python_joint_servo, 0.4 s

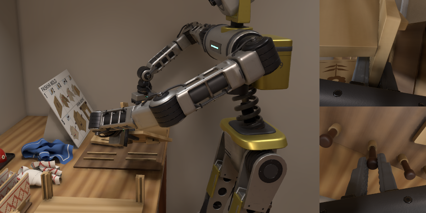R joints 70 94 -109 101 -104 51 -102, 281 -525 828, 4 -9 -100, 91 42 -1, 16. L joints 63 6 -89 55 133 -77 0, 368 -96 891, -63 -61 -47, 17 48 -86, 11. Torso joints 466. Base. Camera 524 1278 1388, -17 -95 -27, -98 17 0
right.servo_j([1.226, 1.640, -1.894, 1.756, -1.811, 0.893, -1.776])
right.gripper.move(0.016)
left.servo_j([1.094, 0.107, -1.560, 0.953, 2.316, -1.344, 0.004])
left.gripper.move(0.011)
torso.move(0.466)
base.move(0.000, 0.000, 0.000)

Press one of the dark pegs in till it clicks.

right.servo_j([1.260, 1.709, -1.817, 1.822, -1.791, 1.002, -1.808])
right.gripper.move(0.000)
left.servo_j([1.093, 0.108, -1.558, 0.951, 2.319, -1.347, 0.001])
left.gripper.move(0.000)
